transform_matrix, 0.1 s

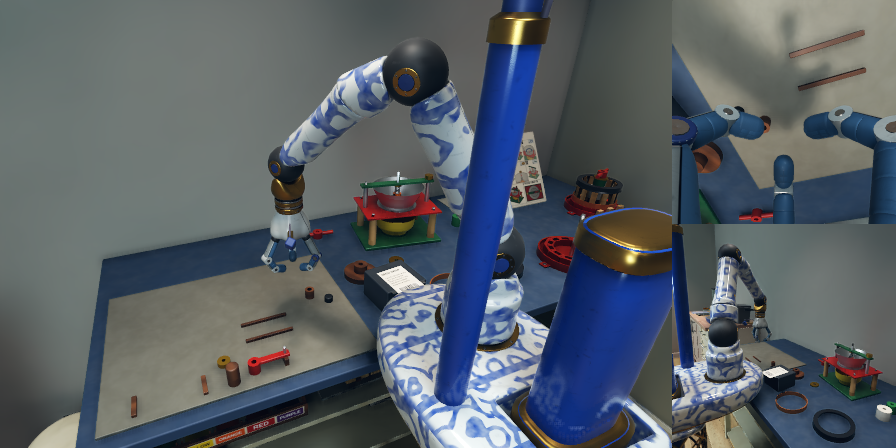R 355 286 155, 0 0 -100, 73 69 0, 37, tips 0 -27 132, 23 13 132, -23 13 132. Base. Camera -415 500 686, 82 -34 -47, -39 -92 0
matrix: -0.688 0.726 -0.002 0.355 0.726 0.688 -0.004 0.286 -0.002 -0.004 -1.000 0.155; gripper: 0.037; thumb: 0.000 -0.027 0.132; index: 0.023 0.013 0.132; middle: -0.023 0.013 0.132
base: 0.000 0.000 0.000

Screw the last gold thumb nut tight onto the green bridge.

matrix: -0.793 0.609 -0.002 0.335 0.609 0.793 0.004 0.326 0.004 0.002 -1.000 0.143; index: 0.024 0.013 0.132
